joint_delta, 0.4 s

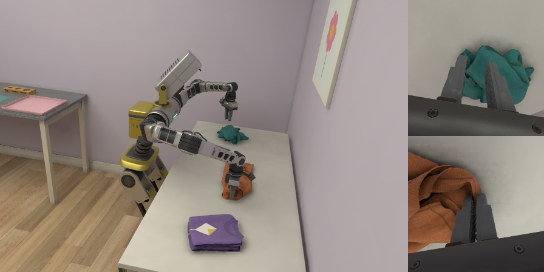R joints 104 40 -126 91 -79 64 45, 483 -233 802, 0 -1 -100, 0 -100 1, 4. L joints 109 79 -93 110 -81 103 -103, 373 378 972, 0 -1 -100, -70 71 -1, 24. Torso joints 335. Base. Camera 514 -1608 1735, -13 90 -41, 98 18 8

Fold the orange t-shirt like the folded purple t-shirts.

R495502498498496496499497
